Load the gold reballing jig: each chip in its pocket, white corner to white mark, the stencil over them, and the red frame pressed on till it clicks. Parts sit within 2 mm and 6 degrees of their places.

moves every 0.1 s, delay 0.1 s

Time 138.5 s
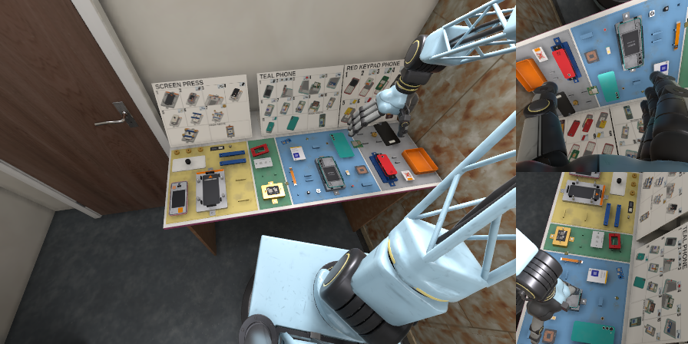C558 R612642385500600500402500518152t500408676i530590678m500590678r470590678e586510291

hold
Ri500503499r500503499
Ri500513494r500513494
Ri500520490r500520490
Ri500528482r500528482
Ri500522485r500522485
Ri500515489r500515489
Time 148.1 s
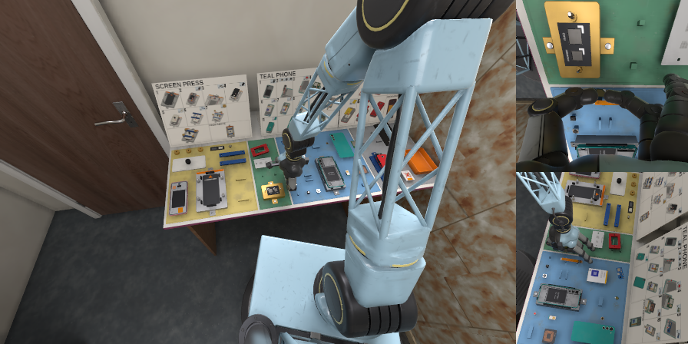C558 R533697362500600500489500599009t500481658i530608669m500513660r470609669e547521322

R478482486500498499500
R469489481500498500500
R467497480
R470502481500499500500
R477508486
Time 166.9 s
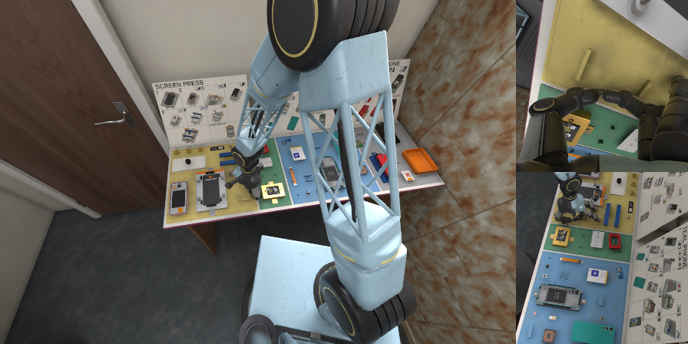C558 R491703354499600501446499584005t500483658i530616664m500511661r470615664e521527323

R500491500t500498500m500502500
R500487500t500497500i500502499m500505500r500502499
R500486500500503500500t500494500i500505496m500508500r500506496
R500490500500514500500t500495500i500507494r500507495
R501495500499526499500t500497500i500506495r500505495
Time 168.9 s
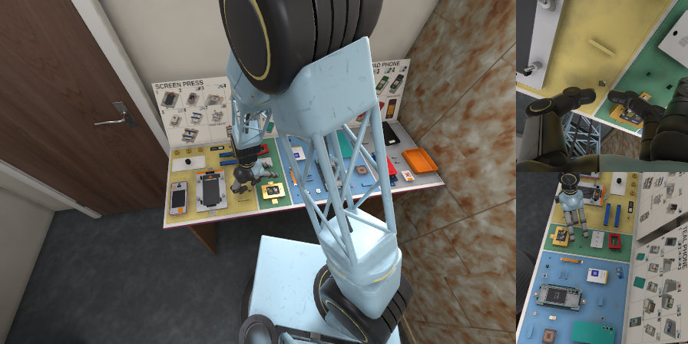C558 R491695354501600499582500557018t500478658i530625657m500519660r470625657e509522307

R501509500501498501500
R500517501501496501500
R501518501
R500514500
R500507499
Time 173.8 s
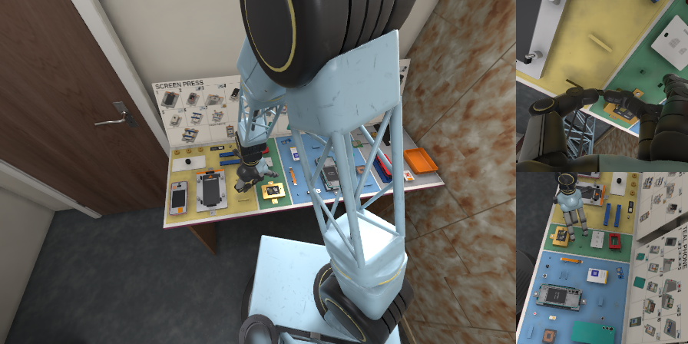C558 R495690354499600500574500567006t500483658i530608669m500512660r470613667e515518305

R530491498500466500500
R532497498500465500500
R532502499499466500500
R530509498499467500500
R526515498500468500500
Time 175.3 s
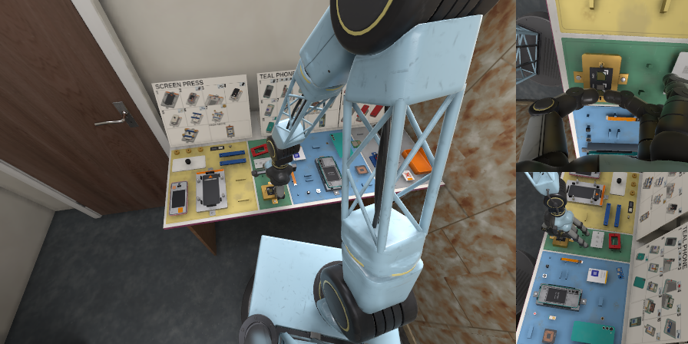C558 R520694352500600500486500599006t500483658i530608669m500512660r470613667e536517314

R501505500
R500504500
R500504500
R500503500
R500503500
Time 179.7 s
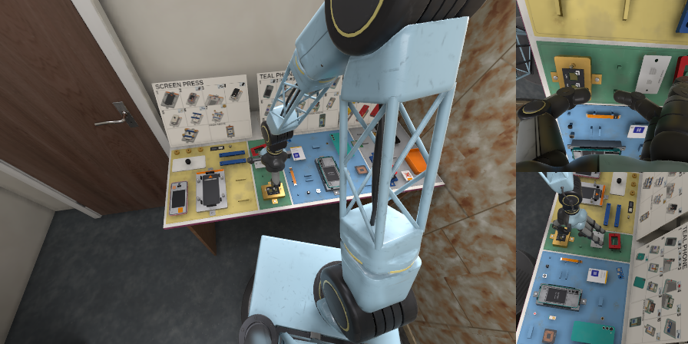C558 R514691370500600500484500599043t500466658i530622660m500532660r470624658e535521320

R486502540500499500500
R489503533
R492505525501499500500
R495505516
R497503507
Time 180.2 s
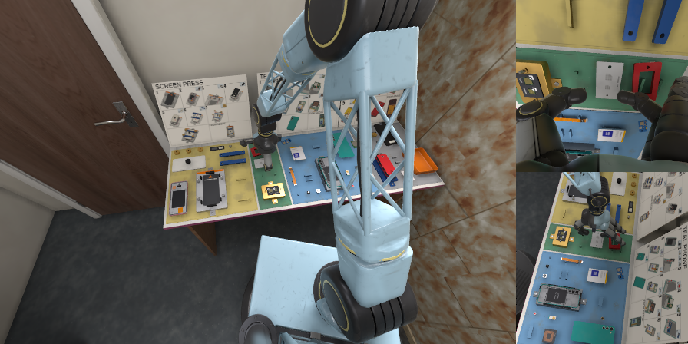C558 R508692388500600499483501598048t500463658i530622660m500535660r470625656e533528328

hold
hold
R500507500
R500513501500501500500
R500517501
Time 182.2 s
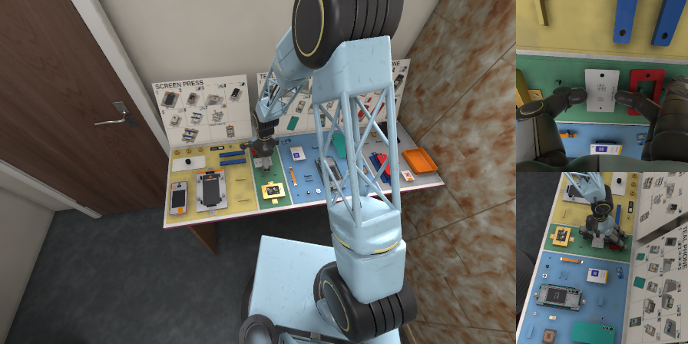C558 R507702391500600501484499599043t500465658i530618663m500531659r470620661e530534335

Rt500503500m500498500r500495504
Ri500495504m500497500r500495504
Ri500494505
hold
Rt500502500i500498501
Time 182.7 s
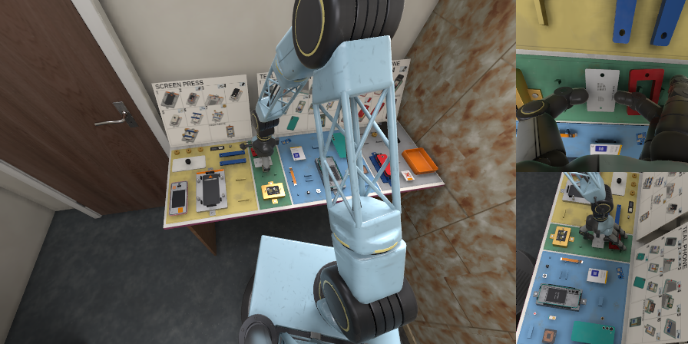C558 R507701391500600501484499599040t500466657i530614666m500530659r470615665e530534335

Ri500501499
hold
Ri500498501
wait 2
R500500499i500497502
R500498499
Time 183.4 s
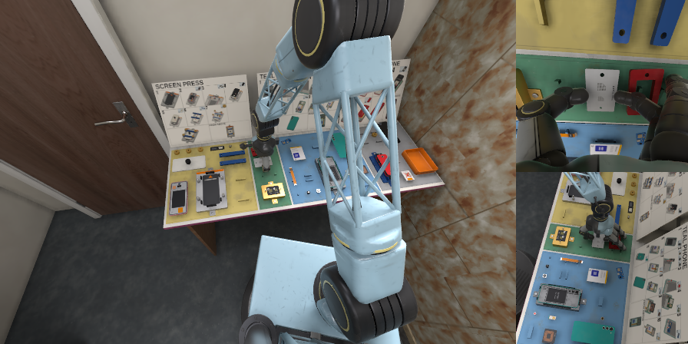C558 R507701391500600501484499599040t500466657i530611668m500530659r470615665e530534335

R500496499t500502500i500499501m500498500r500498501
R501494499i500501499r500499501
R501492500i500503498m500499500
R500490500i500505497r500500499
R500488500i500506496r500505496
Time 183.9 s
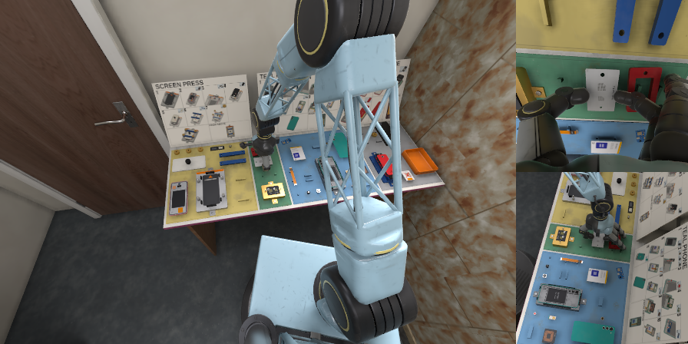C558 R507699391500600501484499599039t500467658i530610668m500529660r470614666e531532334

R500488500i500505496
R500493500i500506495r500504496
R500497500m500500501r500502498
Ri500508493
Ri500506495r500503498
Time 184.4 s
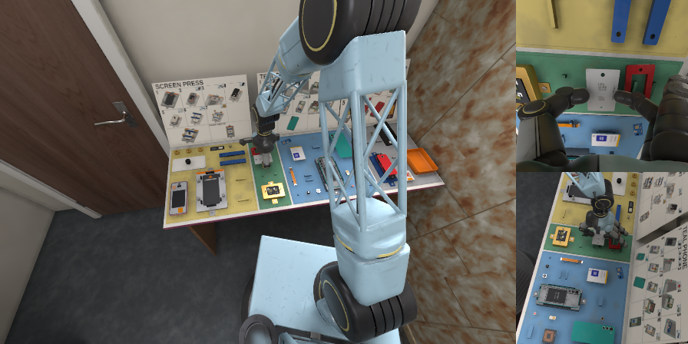C558 R507695391500600501484499599038t500468658i530617664m500529660r470618662e532530331

R501499499
R502495493i500505496m500500499r500501499
R504490484
R507489474499501500500i500502498r500501499
R509492466
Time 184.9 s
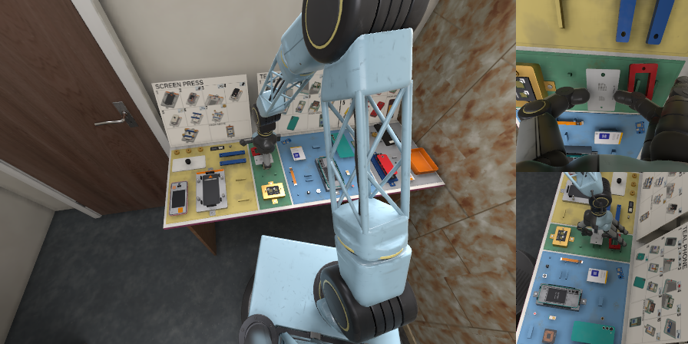C558 R508693388499600501484499599038t500468658i530622660m500530660r470621660e533527328

R510496459
R511498454500501499500i500499500
R511500455i500499500
R510501459
R510502466
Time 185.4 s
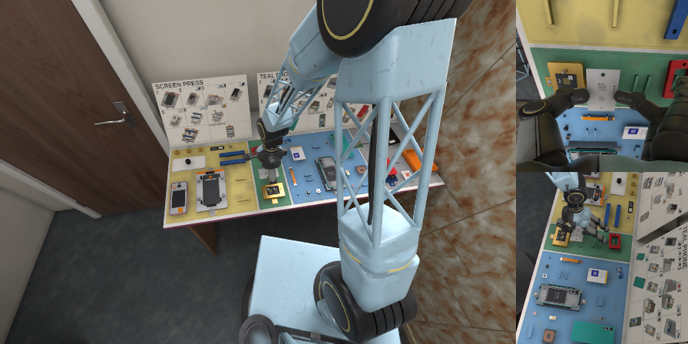C558 R513690366500600501486499599038t500468658i530621659m500530660r470622659e534519316

R508503471i500501500
R506505477
R504506483499501500500
R502504491
R501502497499500500500
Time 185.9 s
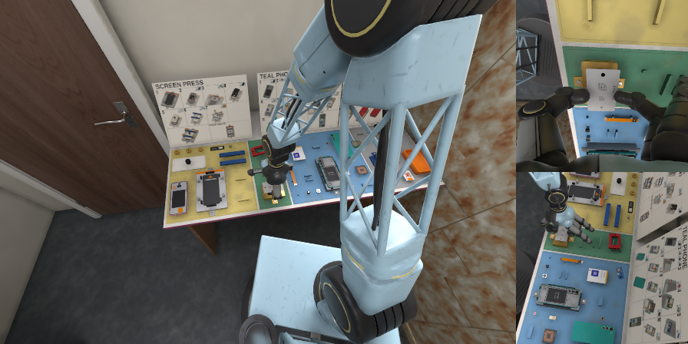C558 R517693351500600500486500599038t500468658i530622659m500530660r470622659e534516312

R500500500
hold
hold
R501502500
R501505501501500500500
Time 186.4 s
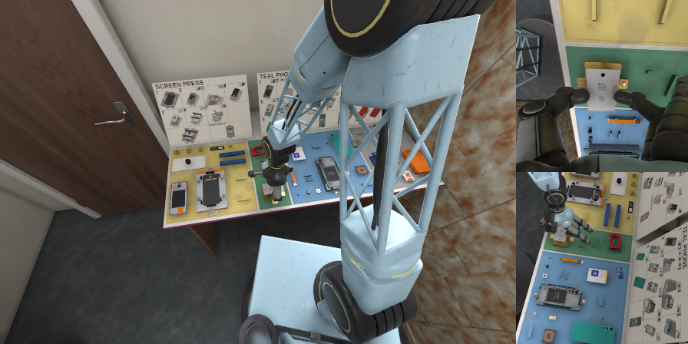C558 R516693351500600499486501599038t500468658i530622659m500530660r470622659e534517312

R501506501
R500505500
R500504499
R500504499
R500504500
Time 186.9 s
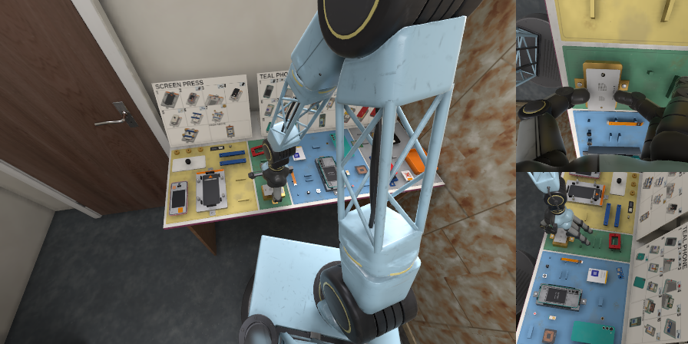C558 R517696351500600500486500599038t500468658i530622659m500530660r470622659e533518314

R500503500
R500503500
hold
R500502500
R500502500
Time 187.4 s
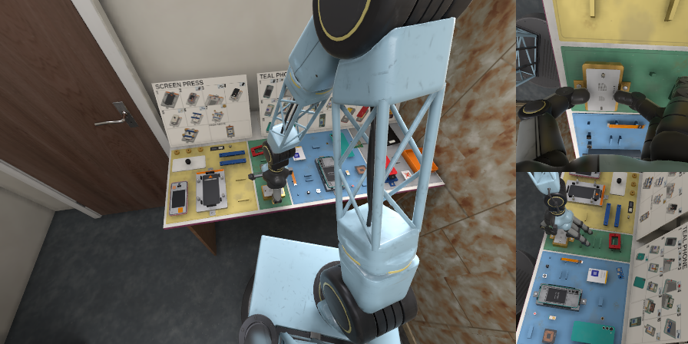C558 R517697351500600500486500599038t500468658i530622659m500530660r470622659e532519316

hold
hold
hold
hold
Rt500499500
Rt500498501i500501499m500502501r500501499
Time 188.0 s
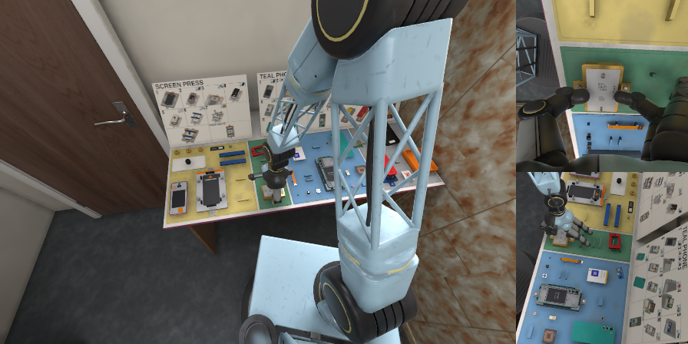C558 R517698351500600500486500599038t500468658i530622659m500530660r470622659e532520316

Rt500495501i500502498m500505501r500502498
Rm500505502r500503498
Rt500496501i500502498m500504501
hold
hold
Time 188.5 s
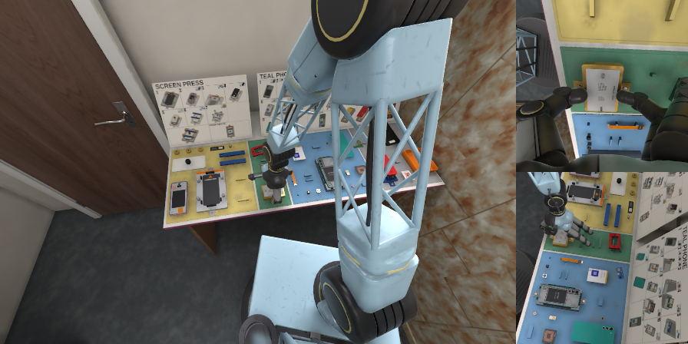C558 R517698351500600500486500599048t500463659i530624657m500535661r470625657e532520316

R501498500
R501495500
R500491500
R500489500
R500488500
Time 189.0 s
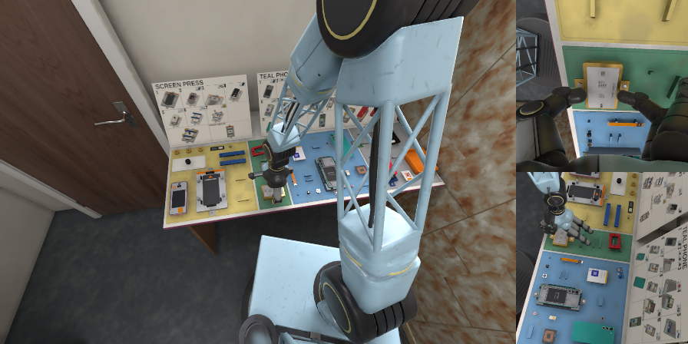C558 R517695351500600500486500599049t500463659i530625657m500535661r470625657e533518315

R500490499
R500494500
hold
hold
hold
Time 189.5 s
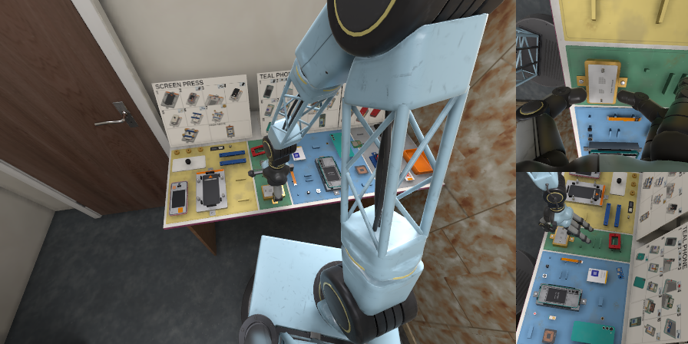C558 R517692351500600500486500599049t500463659i530625657m500535661r470625657e535516311

R499493506500488500500
R497487512500476500500
R497486517500470500500
R496490519500466500500
R495493522500465500500
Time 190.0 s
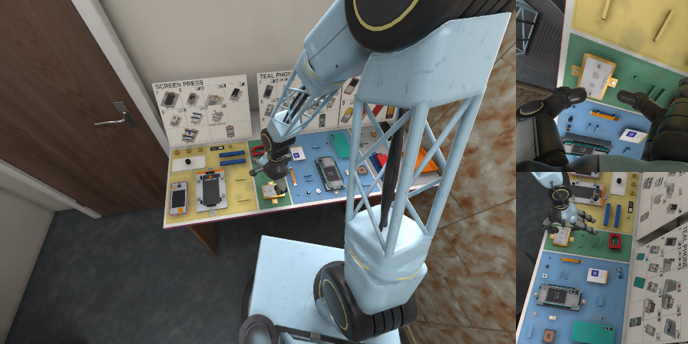C558 R516687357500600500452500588049t500463659i530625657m500535661r470625657e539515310

R495496522500465500500
R495498522500465500500
R495499522500465501500
R495499522500465501500
R495499522500465500500
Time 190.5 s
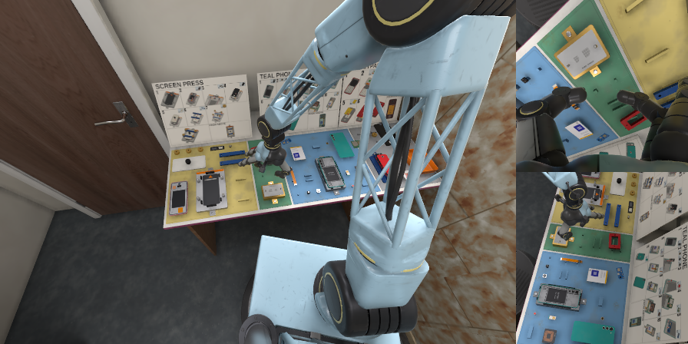C558 R513686368500600500408500539049t500463659i530625657m500535661r470625657e547518317

R495500522501465500500
R495500522501465500500
R495500523500465500500
R495500522500465500500
R495500522500465501500
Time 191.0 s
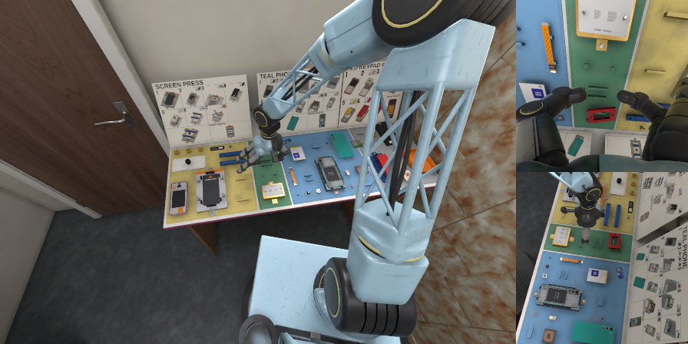C558 R510686380500600500404500473049t500463659i530625657m500535661r470625657e555524326

R495499522501464501500
R495500523501464500500
R495501522500465500500
R495501522500465500500
R496501522501465500500
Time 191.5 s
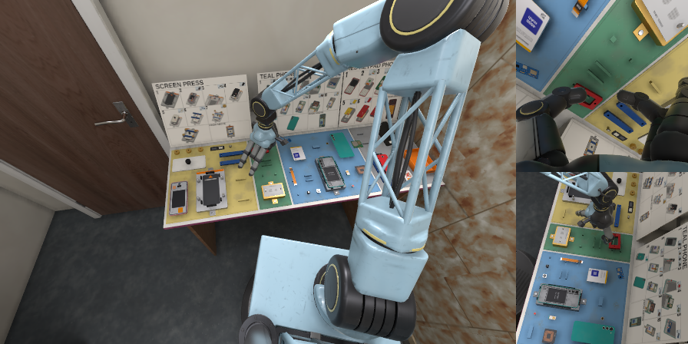C558 R508686392500600500442499419049t500463659i530625657m500535661r470625657e565532336

R495502522501465500500
R495504522501465500500
R495506521500465500500
R495508520500467500500
R495512517501476500500
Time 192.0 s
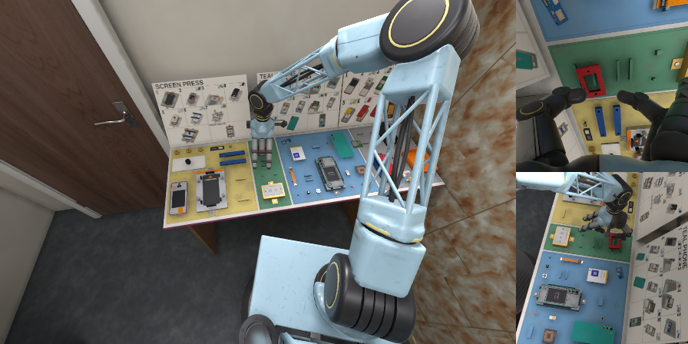C558 R504688405500600499510499401049t500463659i530625657m500535661r470625657e574546348

R497514513501487500500
R498508506501495500500
R499503501
hold
hold
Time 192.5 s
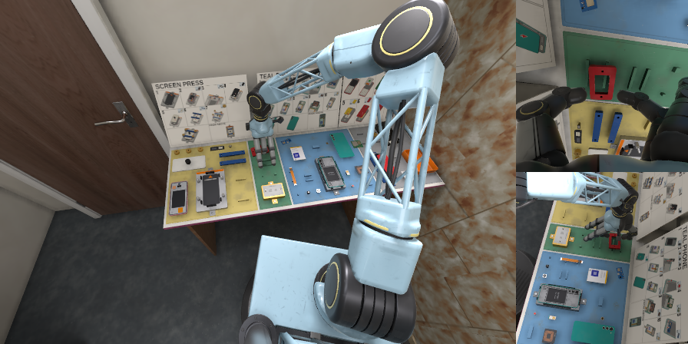C558 R503692408500600500523500403049t500463659i530625657m500535661r470625657e575551351

R500506499502500494500
R500512499503500489500
R498516499503500490500
R500516500502500493500
R503512500
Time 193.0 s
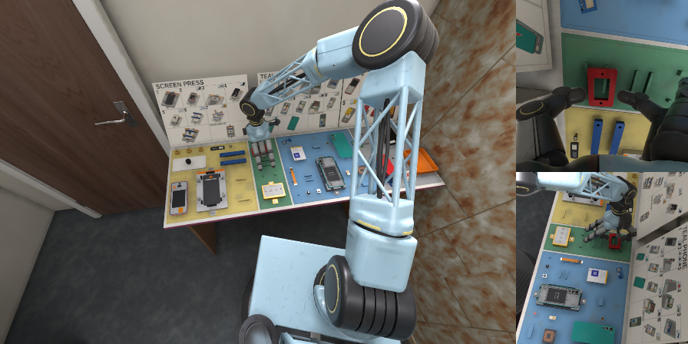C558 R504698408513599504523501403049t500463659i530625657m500535661r470625657e563552353

R501508500
R501505500
hold
hold
hold
Rt500501499m500498499
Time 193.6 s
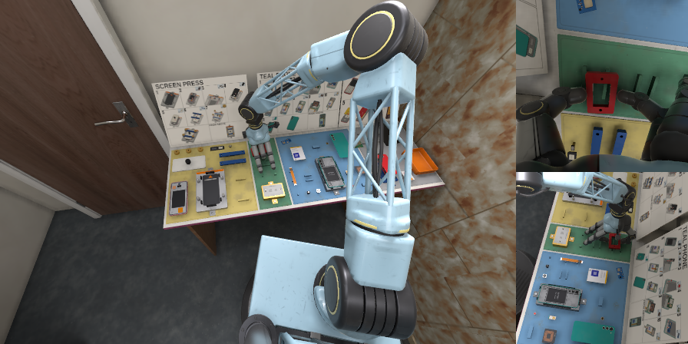C558 R504701408514599504523501403049t500463659i530625657m500535661r470625657e563553354

Rt500505499m500495499
hold
Rm500496499
Rt500498500m500499499
R500500499t500500499i500497502m500495498r500498502
Rt500503499i500493506m500491497r500494505
Rt500505499i500493506m500490497r500493506
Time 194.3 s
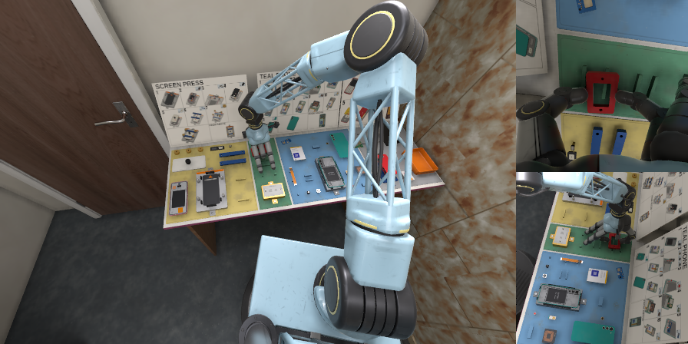C558 R504701408514599504523501403043t500465658i530623658m500531660r470624658e562553354

Rt500505498i500492506r500492506
Rt500506497i500492506r500492506
Ri500492506r500492506
Ri500492505r500492505
Ri500492505r500492505
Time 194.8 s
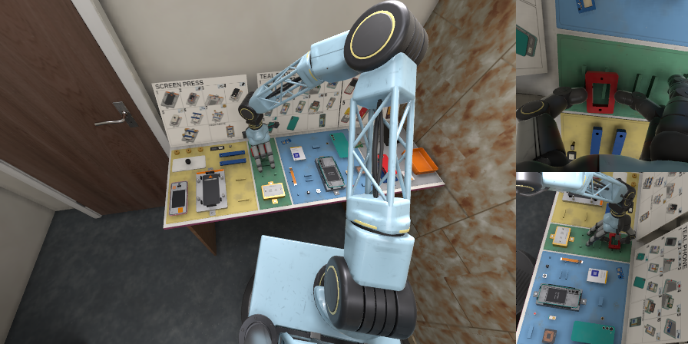C558 R504700408514599504523501403043t500464659i530613666m500531660r470613666e563553354

Ri500492505r500492505
R500499500i500492505r500492505
R500498501i500492504r500492505
R500496501i500493503r500492504
R500494500
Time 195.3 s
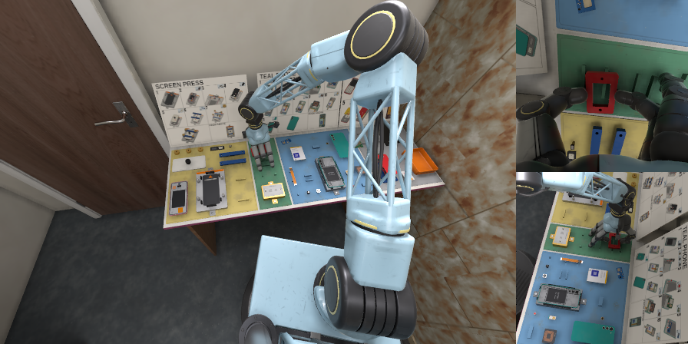C558 R504700408514599504523500403043t500464658i530601673m500531660r470605671e563553354

R500492500i500495503r500495502
R500490500i500496502r500495502
R500488500
R500487500
R500491499
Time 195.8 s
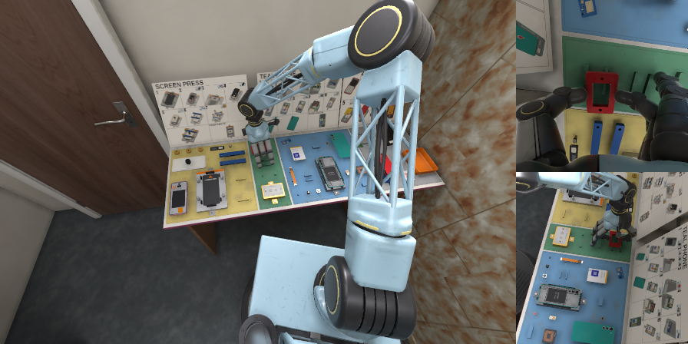C558 R504695408514599504523501403043t500465658i530594676m500531660r470596676e563549352

hold
hold
hold
R502491494500501501500
R504482486e511485487
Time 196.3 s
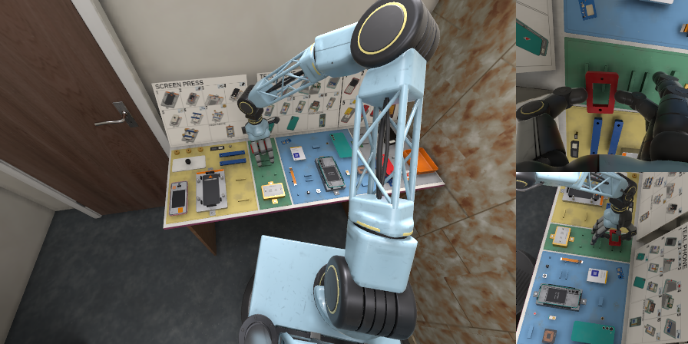C558 R504692407513599504522501403043t500465658i530594676m500531660r470595676e564548350

R508480474500501502500
R511485463499502503500
R513491453499502504500
R515495445498502504500
R516499442498502504500
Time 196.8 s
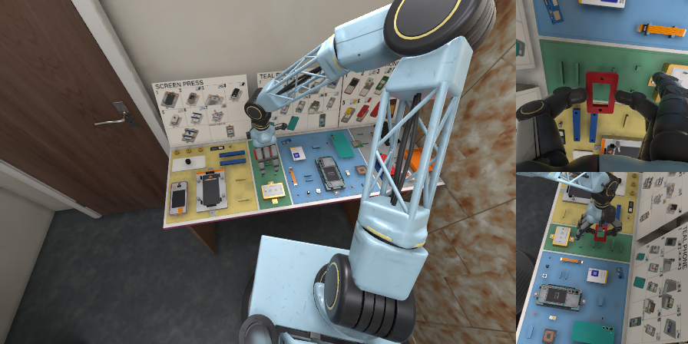C558 R509686389509600504520502402043t500465658i530594676m500531660r470595676e570537340

R515500443498502504500
R514501446498502504500
R513502451497502504500
R511506459497502503500
R509509467498501502500
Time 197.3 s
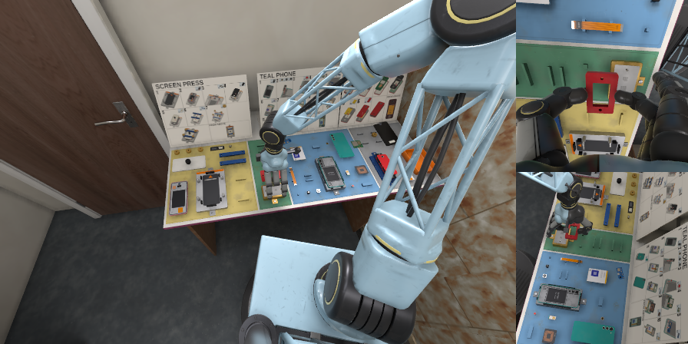C558 R516686361502600501516501401043t500465658i530594676m500531660r470595676e574525325

R506512476
R504513484
R502509492
hold
hold
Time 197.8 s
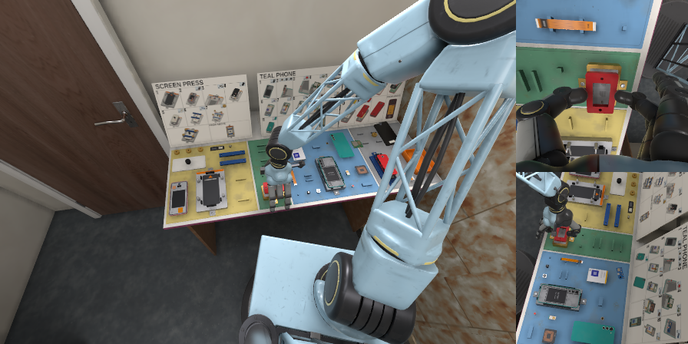C558 R518691351500600500515500401043t500465658i530594676m500531660r470595676e572523323

hold
R500500500
R500502499
R500503497500500501500
R500504498
R500504499
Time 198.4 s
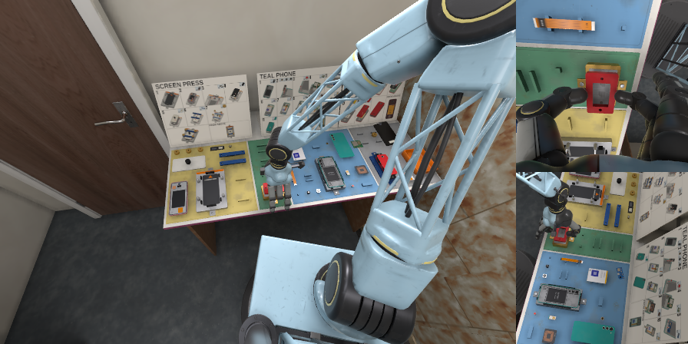C558 R518692351500600500515500401043t500465658i530594676m500531660r470595676e572524324

R500505500
R500504500
R501503500
R500503499
R500503499
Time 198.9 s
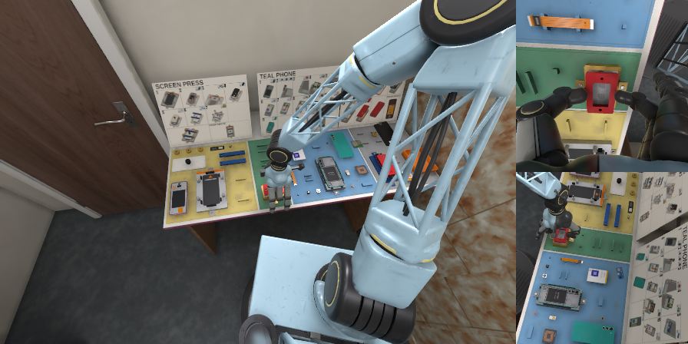C558 R518694351500600500515500401043t500465658i530594676m500531660r470595676e571525326

R500503500
hold
R500501500
R500501500
R500501500
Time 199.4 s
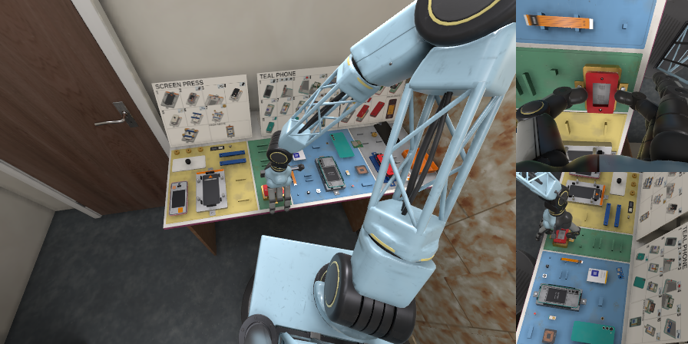C558 R518696351500600500515500401043t500465658i530594676m500531660r470595676e570526327

R500501500
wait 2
R500502500t500508496i500501499m500487495
R500504500t500510496m500484494
R500506500i500501500
R500507500
R500507500
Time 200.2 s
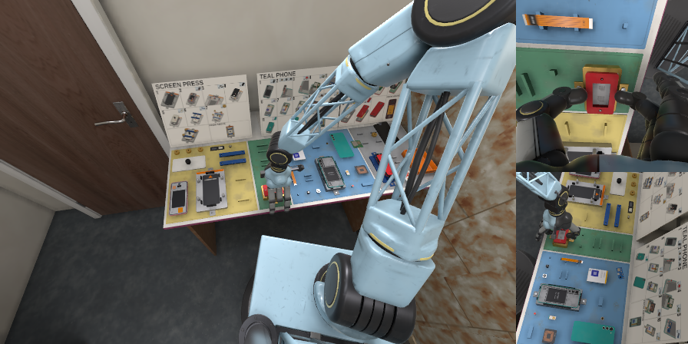C558 R518697351500600500515500401043t500464657i530596676m500531659r470595676e570526328

R500507500i500499500m500483494
R500507500
R500508500
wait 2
R500499500
R501498500t500509498m500485496
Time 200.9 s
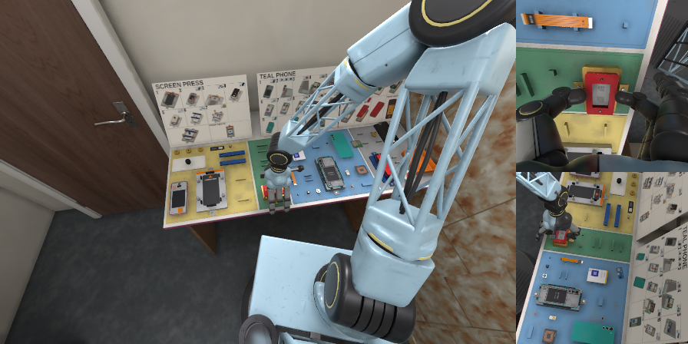C558 R518697351500600500515500401044t500464657i530594676m500531658r470595676e570526328

R501498501t500508497m500487495
Rm500488496
R500498501t500507497
Rm500489496
hold
Rt500506497
R500500500
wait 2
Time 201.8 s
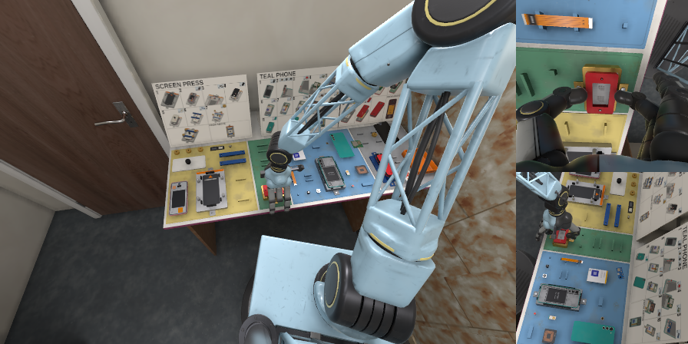C558 R518696350500600500515500401043t500464658i530595676m500530660r470595676e570526327

hold
Rt500505498m500491496
Rt500502499m500496499
Rt500500501m500500501
Rm500501500
Rt500499502
Rm500502500
Rt500499502m500502500
Rt500499500i500502499m500502500r500502499
Rt500500499i500514493m500503501r500515492
R501497500m500503501
R501494500i500518490r500515491
R500490500i500514490r500514491
